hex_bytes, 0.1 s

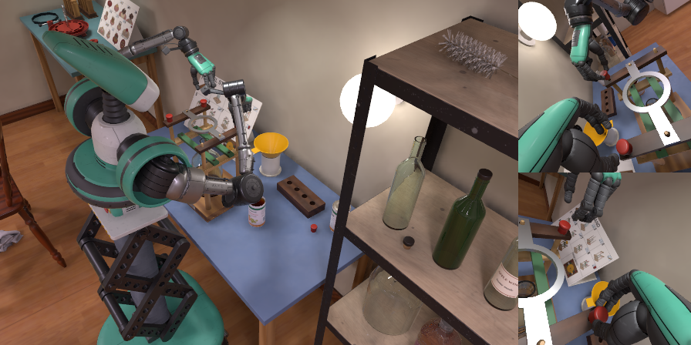R -76 934 1356, 0 100 0, 12 0 99, 17, tips 16 30 124, 24 62 125, 6 63 125, -10 43 56, -22 42 51. L -213 899 1513, -1 100 0, -80 -1 61, 36, tips 15 -21 124, 24 -72 125, 7 -73 125, -10 -40 66, -21 -40 59. Base. Camera 2045, 0 66 75, 100 -1 0

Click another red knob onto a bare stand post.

80B7FF81B800800800FC18008008008008008008008008008008008008008008008008008008008008009F5800800800800800800800800800800800800800800800800800800
